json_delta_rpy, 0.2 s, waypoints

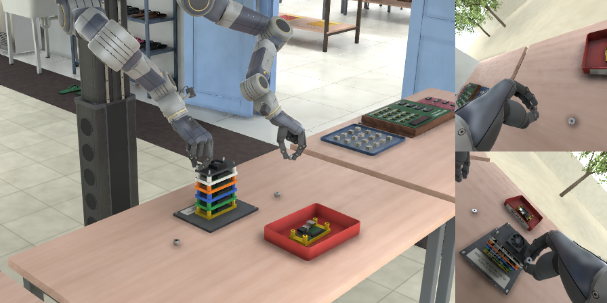R 366 -51 962, 0 1 -100, 98 19 0, 9, tips 15 34 125, 24 57 125, 6 58 125, -10 43 56, -22 42 51. L 435 268 918, 0 0 -100, -72 -69 0, 9, tips 15 -35 125, 24 -59 125, 6 -60 125, -10 -43 56, -22 -42 51. Base. Camera 1613 -1261 1686, -64 68 -37, 72 69 1

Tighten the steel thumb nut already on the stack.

{"right": {"position": {"x": 1.5, "y": 1.0, "z": 0.4}, "rotation": {"roll": -0.3, "pitch": -0.2, "yaw": -28.5}, "grip": 0.00, "thumb": {"thumb_x": 2.0, "thumb_y": 14.1, "thumb_z": -4.5}, "index": {"index_x": -1.2, "index_y": -4.6, "index_z": -1.7}, "middle": {"middle_x": -0.5, "middle_y": -5.3, "middle_z": -2.6}, "ring": {"ring_x": -0.1, "ring_y": 0.2, "ring_z": -0.1}, "little": {"little_x": 0.3, "little_y": 0.0, "little_z": -0.1}}, "left": {"position": {"x": 0.0, "y": 0.4, "z": -0.8}, "rotation": {"roll": -0.1, "pitch": 0.0, "yaw": 0.0}, "grip": 0.00, "thumb": {"thumb_x": 0.6, "thumb_y": -13.0, "thumb_z": -4.0}, "index": {"index_x": -1.0, "index_y": 4.9, "index_z": -1.7}, "middle": {"middle_x": -0.2, "middle_y": 7.5, "middle_z": -3.0}, "ring": {"ring_x": -0.1, "ring_y": -0.2, "ring_z": -0.1}, "little": {"little_x": 0.4, "little_y": 0.0, "little_z": -0.1}}, "base": {"forward": 0.1, "left": 0.0, "turn_left": 0.0}}
